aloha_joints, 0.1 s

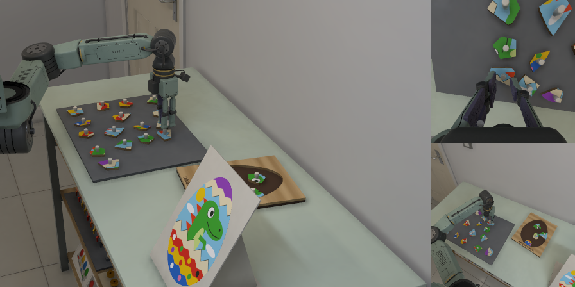R joints -72 96 80 97 -97 -99 143, 702 202 885, 0 0 -100, -18 98 0, 28. Torso joints 611. Base. Camera 126 -1505 1766, 35 81 -47, 92 -39 2
[-1.256, 1.672, 1.401, 1.700, -1.697, -1.728, 2.496, 0.23, 0.611, 0.000, 0.000, 0.000]

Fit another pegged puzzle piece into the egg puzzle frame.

[-1.257, 1.661, 1.409, 1.705, -1.686, -1.721, 2.495, 0.23, 0.610, 0.000, 0.000, 0.000]
